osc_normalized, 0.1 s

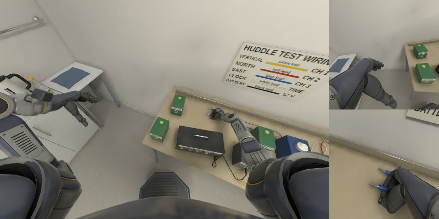R 586 -394 -4, 17 38 -91, 91 -41 0, 2, tips 18 34 106, 19 57 107, 6 44 69, -10 40 62, -21 39 56. L 372 302 390, 0 -34 -94, -100 1 0, 96, tips 15 12 123, 21 -106 124, 4 -106 125, -13 -107 122, -28 -104 102. Base. Camera 106 -1 765, 58 -1 -81, -2 -100 0

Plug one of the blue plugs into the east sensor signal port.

[-0.001, -0.001, 0.021, 0.000, 0.000, 0.000, 0.99, -0.003, -0.008, 0.004, 0.000, 0.000, 0.000, 0.000, 0.000, -0.011, 0.000, 0.000, -0.010, 0.000, 0.000, 0.000, 0.000, 0.000, 0.000, 0.000, 0.000, 0.000, -1.00, 0.000, 0.000, 0.000, 0.000, 0.000, 0.000, 0.000, 0.000, 0.000, 0.000, 0.000, 0.000, 0.000, 0.000, 0.000, 0.000, 0.000, 0.000]
